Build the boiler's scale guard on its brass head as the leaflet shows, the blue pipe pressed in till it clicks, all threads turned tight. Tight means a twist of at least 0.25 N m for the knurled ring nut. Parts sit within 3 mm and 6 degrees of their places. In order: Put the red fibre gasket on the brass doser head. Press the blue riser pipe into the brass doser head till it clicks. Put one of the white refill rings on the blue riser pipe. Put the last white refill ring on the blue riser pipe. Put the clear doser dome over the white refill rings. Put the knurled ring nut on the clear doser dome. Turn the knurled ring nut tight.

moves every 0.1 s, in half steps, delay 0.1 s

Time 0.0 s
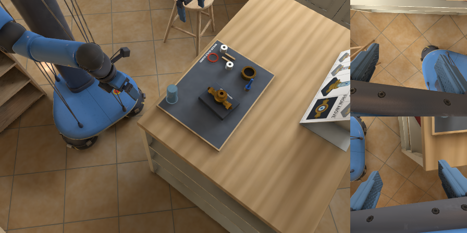C566 R461713364528596507582480446094e374676391 L523713457516599495427508432094e439681471

hold
R492498492502504500500 L492500492498504500500
R477496483503512497500 L483500479496512501500
R462494470505520495500 L471500466494522501500
R451494460507528494500 L458498455492528500495
R446494455509532494500 L452498448490532500500
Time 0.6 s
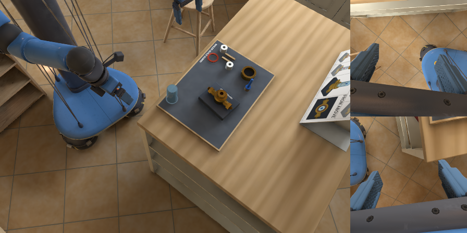C566 R453711357532594506570480432094e368678391 L515713449514598488417505445094e434682471

R442494454509532494500 L452500446490534502490
R441494453509532494500 L454500447490534502500
R443494452507532494500 L454500447488532503493
R446494454507532494500 L454500447488532503500
R443494452509532494500 L452500448488532503495
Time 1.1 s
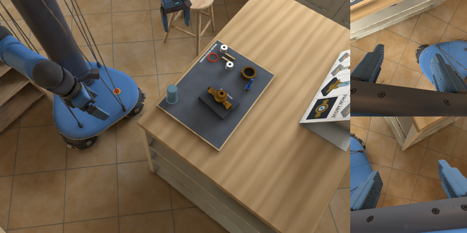C566 R438710345539592503547482414094e357680393 L504713435507597476404500471079e428682472

R443492452508532492500 L452500448490532502500
R443492452507532494500 L452500446490534500494
R443494452509530494500 L450500448488534501500
R443494452509532494500 L450500448488532503496
R443494452507532494500 L452500448490532502500
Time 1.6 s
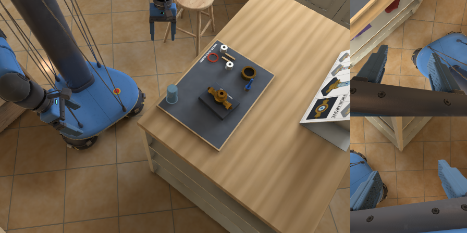C566 R422708331546589497518488402094e351681394 L490713421496594466400497502064e424682474

R441494453507532494500 L453500450490532502500
R441492453509532494500 L453500450488534503500
R443492452509532494500 L452500448488534503500
R446494454507530494500 L453498450490532502500
R446494455507530494500 L451498450490532502500
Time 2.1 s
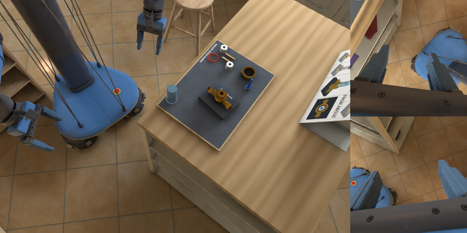C566 R407706318549586490488495401094e348681394 L477713407483591461406497534064e425682474

R453494460507526494500 L453500450488532503500
R466496471505520497500 L456500453488532501500
R480498484502512500500 L461500460492526500500
R492498494500504500500 L470500470494520501500
L482500484497512503500
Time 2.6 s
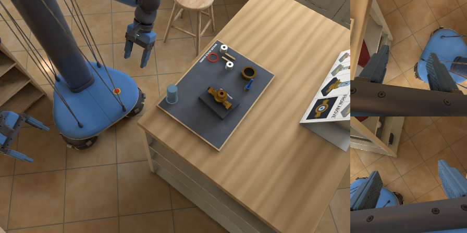C566 R398705311550585485472500404094e347681392 L466713395472587460418500558064e427682473

R500500500 L495498495498504500500
hold
hold
hold
L500500500 B501503500
B504510500
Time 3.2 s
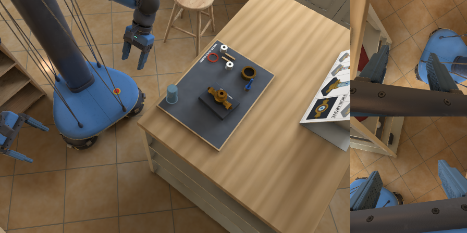C566 R399705311550585485472500404094e348681393 L465713394471587460419500559064e428682473

B508520500
B512531499
B516540499
B519548499
B521553500
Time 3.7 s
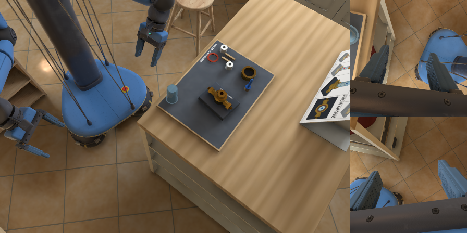C566 R420705318550585485472500404094e366681398 L487713401471587460419500559064e446682478

B523557499
B524559499
B524560499
B523560499
B522558499
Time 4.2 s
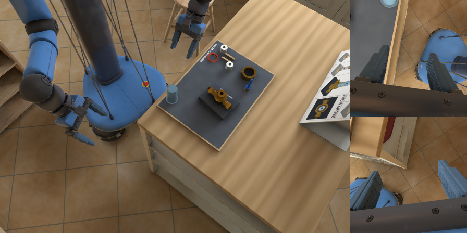C566 R450705327550585485472500404094e400681409 L517713410470587460420500559064e480682488

B521554499
B519548499
R496500499 B516540499
B513532500
B509522500
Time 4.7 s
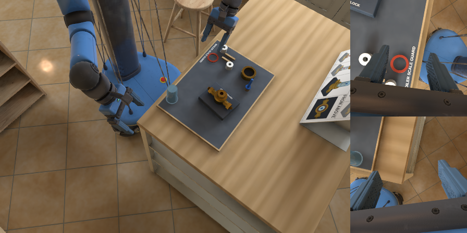C566 R476705336549586485471500404094e425681417 L544713418470587460420500560064e506682496

B505513500
hold
hold
hold
hold
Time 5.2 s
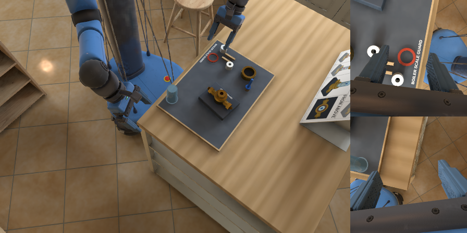C566 R478705336550585485471500404094e428681418 L546713418470587460420500560064e509682497

hold
hold
L508514508500496500500
L510524514500494500500
L507518511
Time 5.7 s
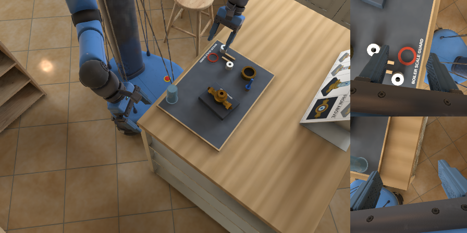C566 R479705336550585485472500404094e429681418 L548716420471587459418500558064e508682498

hold
hold
hold
L496520499
L491540496
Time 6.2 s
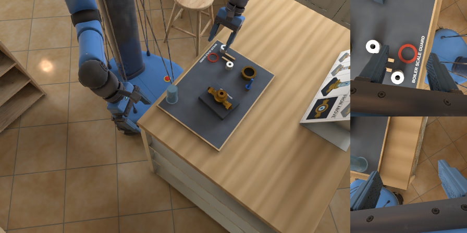C566 R479705336550585485471500404094e428681418 L547718420471587459418500558064e508682499

L488554493
L490560492
L490554492
L492540492
L494528493
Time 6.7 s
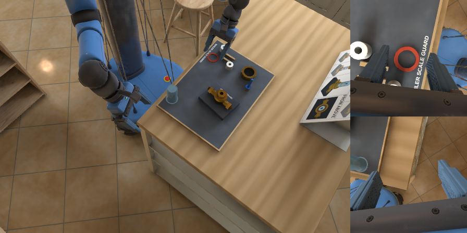C566 R479705336550585485471500404094e428681418 L544733418471587459418500558064e507682500

L497518497
L500508498
L500502500
hold
L500500500500500500480
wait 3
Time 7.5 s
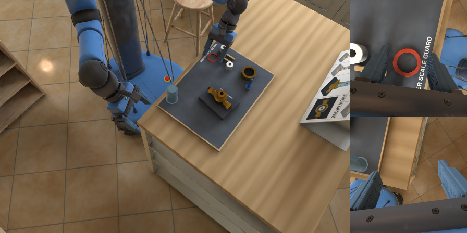C566 R479705336550585485471500404094e428681418 L544735417471587459418500558063e507682500

hold
hold
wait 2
L500498500500500500496
L500496500500498500500
L501478496500496500500
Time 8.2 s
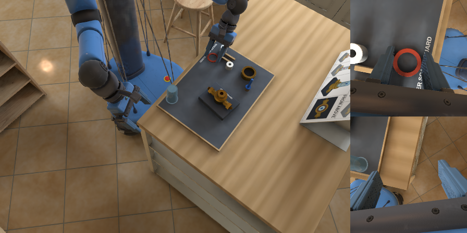C566 R479705336550585485471500404094e428681418 L544735417471587459418500557046e507682500

L501456487500494500500
L501446465500490500500
L503444439500484502500
L507450420500482502500
L507458412500482500500
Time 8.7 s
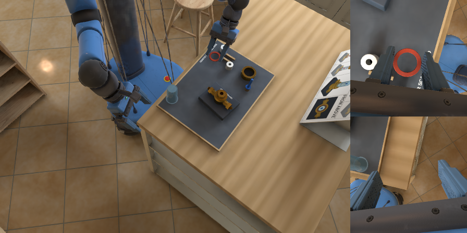C566 R479705337550585485471500404094e428681418 L545723408475587457413499549046e512682494

L506466410498482500500
L508470407498480500500
L507474405500480500500
L506478408500482498500
L506484410500482498500
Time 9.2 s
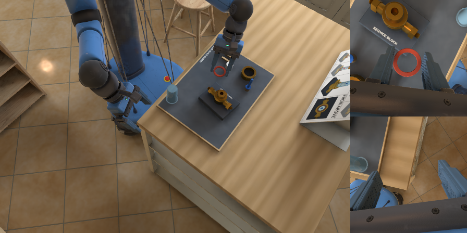C566 R479705336550585485471500404094e428681418 L547715382483587453405499532046e520679476

L506490416500484500500
L504498435498486500500
L504506458498490499500
L501506481
L501500496
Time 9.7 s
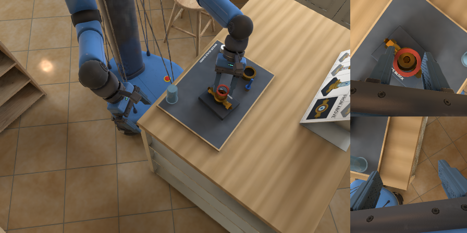C566 R479705336550585485471500404094e428681418 L548714364490587451402500520046e523675465

hold
hold
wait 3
L498500500
hold
hold
